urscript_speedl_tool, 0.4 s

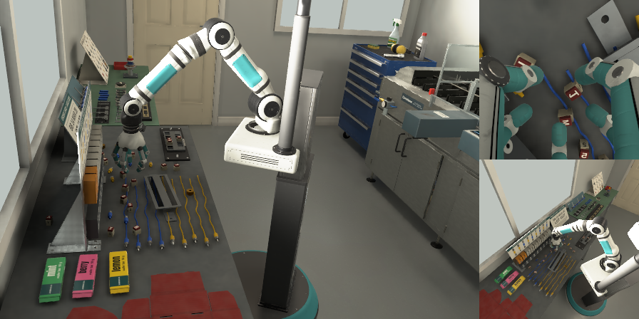R -353 804 1588, -3 100 7, 35 7 -93, 62, tips 0 -39 146, 37 -12 146, 23 31 146, -23 32 146, -37 -12 146. Base. Camera 883, 4 42 90, 100 -8 0

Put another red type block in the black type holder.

speedl(in_tool([0.017, 0.006, 0.074, 0.00, 0.01, 0.21]), a=5)
rq_move(156)
set_thumb([0.000, 0.000, 0.000])
set_index([0.000, 0.000, 0.000])
set_middle([0.000, 0.000, 0.000])
set_ring([0.000, 0.000, 0.000])
set_little([0.000, 0.000, 0.000])
set_base([0.000, 0.000, 0.000])
